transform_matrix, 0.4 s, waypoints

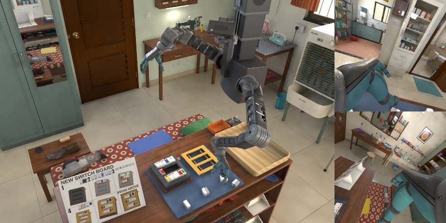R 586 39 652, 0 0 -100, 100 0 0, 96, tips 15 -12 123, 21 106 124, 4 106 125, -13 107 122. L 300 479 139, 62 47 -63, 61 -80 0, 39, tips 15 -9 124, 15 -84 125, 6 -44 74, -10 -40 66. Base. Camera 845 1454 1380, -19 -79 -58, -97 23 0
right matrix: -0.001 1.000 0.000 0.586 1.000 0.001 0.000 0.039 0.000 0.000 -1.000 0.652; gripper: 0.096; thumb: 0.015 -0.012 0.123; index: 0.021 0.106 0.124; middle: 0.004 0.106 0.125; ring: -0.013 0.107 0.122
left matrix: 0.500 0.605 0.619 0.300 0.378 -0.796 0.473 0.479 0.779 -0.002 -0.627 0.139; gripper: 0.039; thumb: 0.015 -0.009 0.124; index: 0.015 -0.084 0.125; middle: 0.006 -0.044 0.074; ring: -0.010 -0.040 0.066
base: 0.000 0.000 0.000

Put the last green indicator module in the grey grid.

left matrix: 0.421 0.797 0.433 0.286 0.562 -0.604 0.565 0.475 0.712 0.005 -0.702 0.151
base: 0.000 0.000 0.001
